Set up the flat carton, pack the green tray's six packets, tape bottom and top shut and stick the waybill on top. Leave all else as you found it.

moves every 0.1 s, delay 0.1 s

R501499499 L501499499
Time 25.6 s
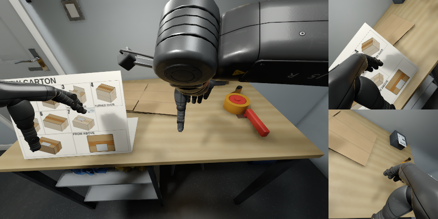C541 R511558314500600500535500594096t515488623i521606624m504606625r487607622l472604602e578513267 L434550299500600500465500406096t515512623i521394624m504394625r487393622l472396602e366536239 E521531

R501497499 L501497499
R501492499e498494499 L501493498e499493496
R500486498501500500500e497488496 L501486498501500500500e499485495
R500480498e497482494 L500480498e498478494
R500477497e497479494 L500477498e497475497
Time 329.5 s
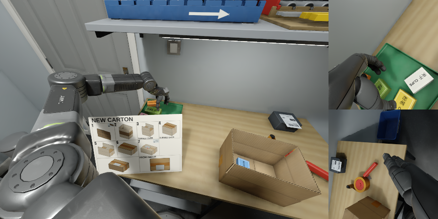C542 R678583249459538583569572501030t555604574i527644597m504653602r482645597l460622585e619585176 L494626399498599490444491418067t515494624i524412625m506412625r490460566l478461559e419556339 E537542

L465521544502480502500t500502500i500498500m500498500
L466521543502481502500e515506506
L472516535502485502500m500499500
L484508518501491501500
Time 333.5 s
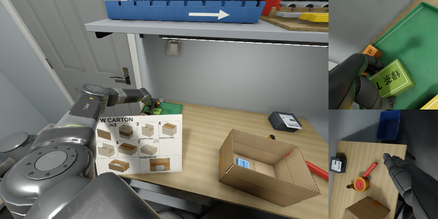C542 R678584249459538583569572501030t555604574i527644597m504653602r482645597l460622585e619585176 L479658418498600491472491405053t515487624i524419625m506419625r490460559l479460554e432570342 E537542

L504459497500502500500
L511457492500505500500r499499498l500499498
L522465484500508500500
R499499499 L534473477500512500500
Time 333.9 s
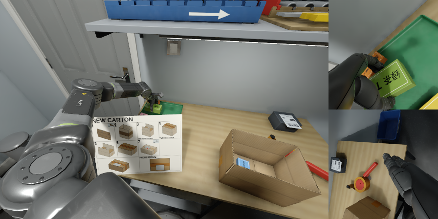C542 R678584248459538583569572501030t555604574i527644597m504653602r482645597l460622585e619585176 L481645417497600492469491405053t515487624i524419625m506419625r490459557l478459552e428564342 E537542

L544478472500516500500r500498499
L547480470500517500500e509491505
L547481469500517500500
L547481468499517500500
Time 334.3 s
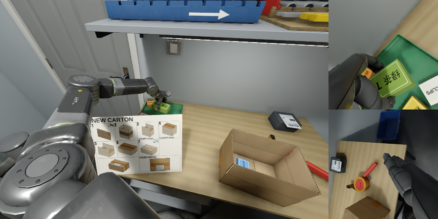C542 R678584249459538583569572501030t555604574i527644597m504653602r482645597l460622585e619585176 L496636407496600493452492413053t515487624i524419625m506419625r490457556l478458551e428560342 E537542

L547481469499517500500
L547481469500517500500
L547481469500517499500e520493506
L546480469500517499500
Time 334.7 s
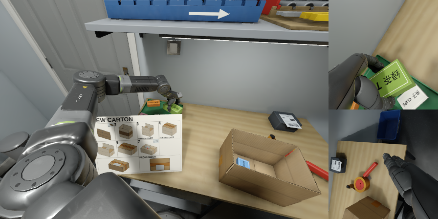C542 R678583249459538583569572501030t555604574i527644597m504653602r482645597l460622585e619585176 L517628394493600494431491428053t515487624i524419625m506419625r490457556l478458551e436557345 E537542

L546479469500516500500
L546478469500514500500
L545477470499512500500
L544475470499511499500e532490504
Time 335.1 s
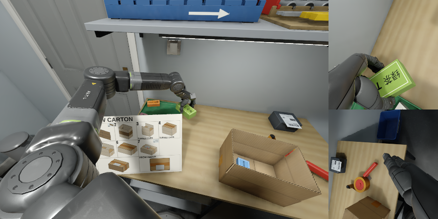C542 R678583249459538583569572501030t555604574i527644597m504653602r482645597l460622585e619585176 L534621383492600495419491443053t515487624i524419625m506419625r490457556l478458551e444555347 E537542

L543474470500510499500e533487503
L543473470500509499500
L542476469500509500500
L543476469500510500500
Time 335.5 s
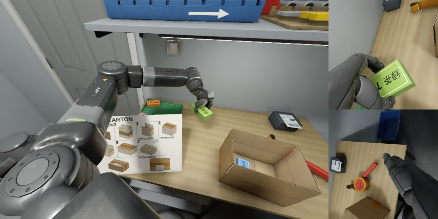C542 R678583248459538583569572501030t555604574i527644597m504653602r482645597l460622585e618585176 L553610370492600496411491456053t515487624i524419625m506419625r490457556l478458551e460550348 E537542

L544479467500513500500
L544483467500515500500e542494494
Re500499501 L545485465500517499500e543495491
L545486465500517499500t500482497i500509499e544497489
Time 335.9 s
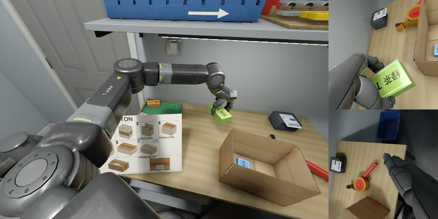C542 R678584249459538583569572501030t555604574i527644597m504653602r482645597l460622585e618585176 L571604357491600498404491473053t515487624i524419625m506419625r490457556l478458551e476549346 E537542

Re501504501 L544489465500517500500e545501486
L545485464500518499500e547499482
L544489464500518499500e549501478
L544485464500518499500
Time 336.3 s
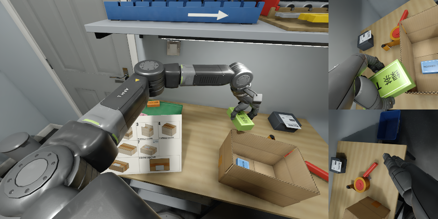C542 R678584249459538583569572501030t555604574i527644597m504653602r482645597l460622585e618585176 L589599343491600499400491497053t515487624i524419625m506419625r490457556l478458551e494548339 E537542

L534490471500514500500
L518492484500508499500
hold
hold
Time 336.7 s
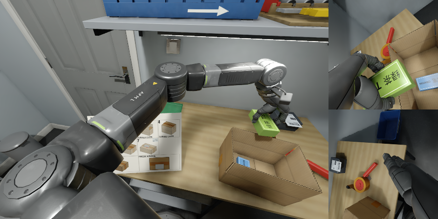C542 R677582249459538583569572501030t555604574i527644597m504653602r482645597l460622585e618584176 L601594334491600501401491513053t514487624i524419625m507419625r490457556l478458551e503547333 E537542

hold
hold
Lt502482498
B500501495
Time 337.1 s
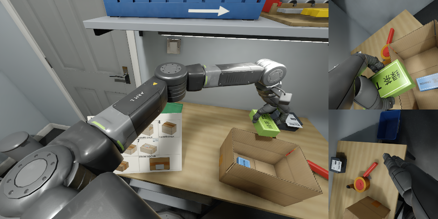C542 R677582249459538583569572501030t555604574i527644597m504653602r482645597l460622585e618584176 L601594334492600501401492513053t515487624i524419625m507419625r490457556l478458551e504547333 E537542

B499503482
B498507464
B497509449
B496511441
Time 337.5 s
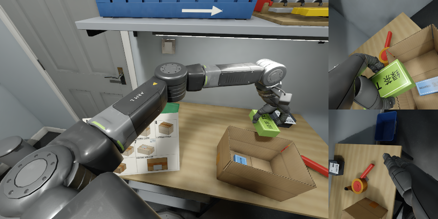C542 R677582249459538583569572501030t555604574i527644597m504653602r482645597l460622585e617584176 L601594334492600501401492513053t515487624i524419625m506419625r490457556l478458551e502547333 E537542

B496511441
B497510448
B498507462
B499503480
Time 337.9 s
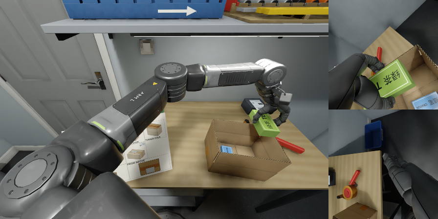C542 R678582249459538583569572501030t555604574i527644597m504653602r482645597l460622585e618584175 L601594335492600501401492513053t515487624i524419625m507419625r490457556l478458551e505547334 E537542

hold
hold
hold
hold
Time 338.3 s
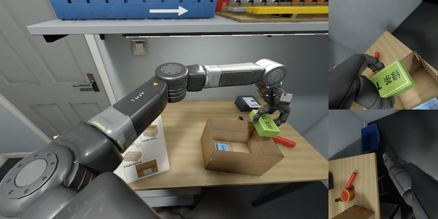C542 R678582249459538583569572501030t555604574i527644597m504653602r482645597l460622585e618584176 L601594334492600501401491513053t515487624i524419625m507419625r490457556l478458551e504547333 E537542

hold
hold
hold
hold
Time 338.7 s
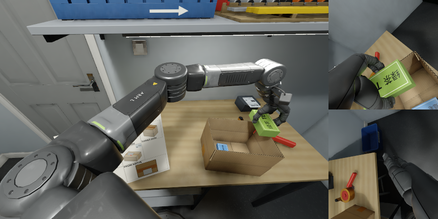C542 R677582249459538583569572501030t555604574i527644597m504653602r482645597l460622585e618585176 L601594335492600501401492513053t515487624i524419625m507419625r490457556l478458551e503547333 E537542

hold
hold
L498518499
L497538499t503482497i499509499m499509499
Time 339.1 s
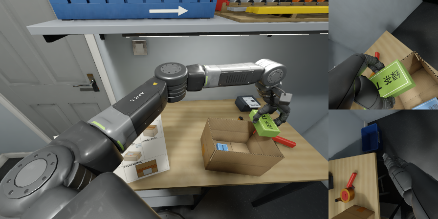C542 R677582249459538583569572501030t555604574i527644597m504653602r482645597l460622585e618584176 L601594334492600501401492513053t515487624i524419625m507419625r490457556l478458551e503547333 E537542

L497552498
L498551499
L498551498e502524497
L498550499
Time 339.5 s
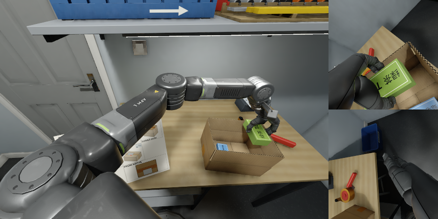C542 R677582249459538583569572501030t555604574i527644597m504653602r482645597l460622585e618585176 L601614334492600501401492513053t517487624i524419625m506419625r490457556l478458551e503559333 E537542

L498550499501500500500t500482497i499510499
L498550499
L498551500
L499548500
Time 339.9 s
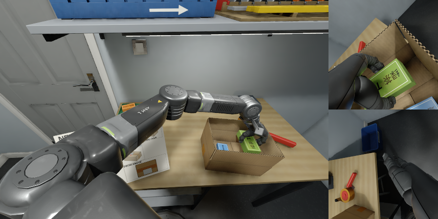C542 R677581249459538583569572501030t555604574i527644597m504653602r482645597l460622585e618584176 L600634334491600501401491513053t516487624i524419625m506419625r490457556l478458551e505570330 E537542

L499540500
L499529499
L498522500t499482497e506510490
L498518500
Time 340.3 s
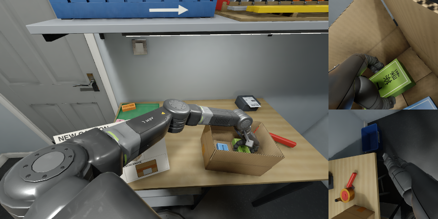C542 R677581249459538583569572501030t555604574i527644597m504653602r482645597l460622585e618584176 L600650334491600501401491513053t516487624i524419625m506419625r490457556l478458551e507578326 E537542

L498511500
hold
hold
hold
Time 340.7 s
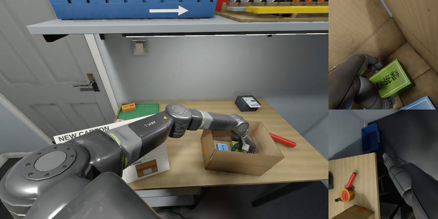C542 R677582249459538583569572501030t555604574i527644597m504653602r482645597l460622585e618584176 L600654334491600501401491513053t515487624i524419625m506419626r490457556l478458551e508580324 E537542

hold
hold
L498498500
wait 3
Lt500491499i500505500m500505499
Lt500501500i500501500m500501500
Li500499500m500499500
Lt500501500i500498500m500498500
Lt500501500i500497500m500497500
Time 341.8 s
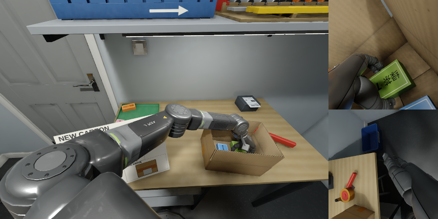C542 R677582249459538583569572501030t555604574i527644597m504653602r482645597l460622585e618584176 L600654334491600501401491513056t515489624i524418625m506418626r490457556l478458551e508580325 E537542

Lt500502500i500497500m500497500
Lt500505500i500495500m500496500r500502504l500501503
Lt500504500i500497500
Lr500502507l501502506
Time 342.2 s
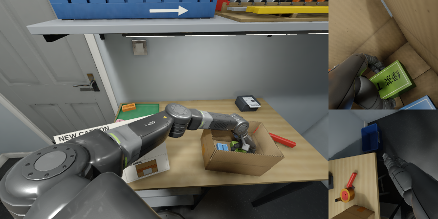C542 R677582249459538583569572501030t555604574i527644597m504653602r482645597l460622585e618584176 L600654334491600501401491513064t515493624i524414625m506414626r490458558l478459552e508580325 E537542

Ll500501503
L498491499r500500503
L498478499r500500502l500500502
L498463500r500500502
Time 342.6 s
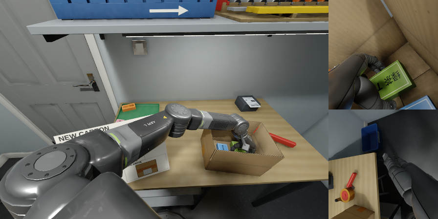C542 R677582249459538583569572501030t555604574i527644597m504653602r482645597l460622585e618584176 L600652334491600501401491513066t515494624i524413625m506413626r490459563l478460556e507578326 E537542

L498453500r500500502
L499444500r500500502l501500502
L499439499e496466511
L499437500e496463509
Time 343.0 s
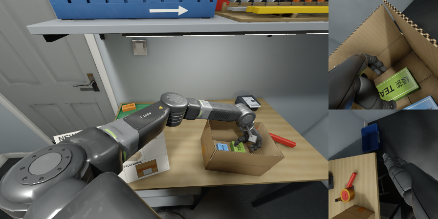C542 R677582249459538583569572501030t555604574i527644597m504653602r482645597l460622585e618584176 L600636334492600502401491513066t515494624i524413625m506413626r490459565l478460558e505570331 E537542

L498436499e497463507
L494440501e496468506
L488448502499501500500e491473507
L474463507499503500500
